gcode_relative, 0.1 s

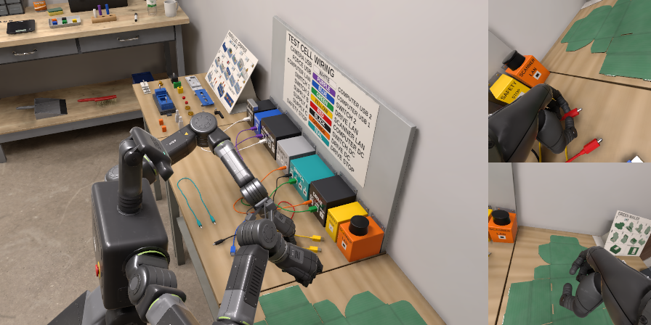R 418 -318 241, 13 22 -97, 87 -50 0, 8, tips 18 30 107, 18 64 108, 7 43 74, -10 41 66, -22 39 60. L 497 -48 31, -6 -7 -100, -79 62 0, 0, tips 17 -38 105, 18 -58 107, 7 -43 66, -10 -39 59, -21 -39 53. Base. Camera 4 -1016 1183, 28 75 -59, 94 -35 0

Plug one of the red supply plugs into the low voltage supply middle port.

T2 G91 G1 X0.0 Y-0.2 Z3.0
